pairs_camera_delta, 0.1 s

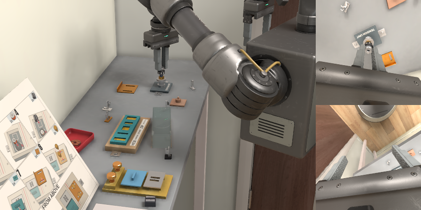R 305 -209 1624, 0 90 43, -61 34 -72, 110. L 11 -129 1714, 0 90 43, -76 28 -58, 18. Base. Camera 1562, -1 -90 -43

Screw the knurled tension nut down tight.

R: position x=+0 y=+0 z=+0 | L: position x=+0 y=+0 z=+0 rotation rx=+0.1 ry=+9.5 rz=+4.5 grip=-17 | base forward=+0 left=+0 turn_left=+0.0
